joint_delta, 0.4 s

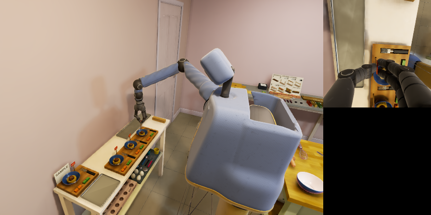R joints 109 52 -124 102 -72 10 -40, 721 -418 125, -8 0 -100, -100 3 8, 0, tips 0 -11 176, 15 9 178, -15 9 177. Torso joints 778. Base. Camera 75 838 994, 30 -84 -46, -93 -36 5

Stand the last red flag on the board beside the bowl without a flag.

R496499500495500504501500t500513494i500489496m500490496 B500500500
